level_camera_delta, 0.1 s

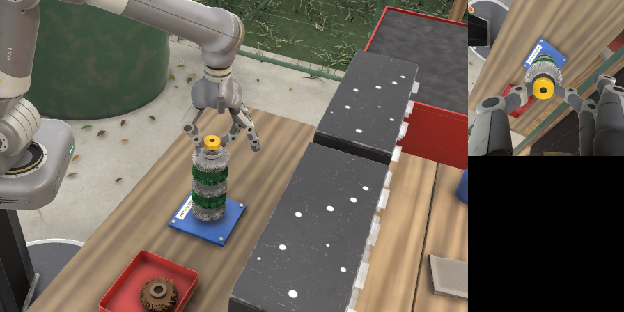R 4 745 956, 0 100 0, 98 0 19, 35, tips 0 -36 175, 30 96 176, 0 23 176, -30 95 176. Camera 1012, 4 64 77, 100 -7 0

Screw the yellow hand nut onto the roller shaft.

R499501498500550500485t500524493i500498500m500464483r500500500
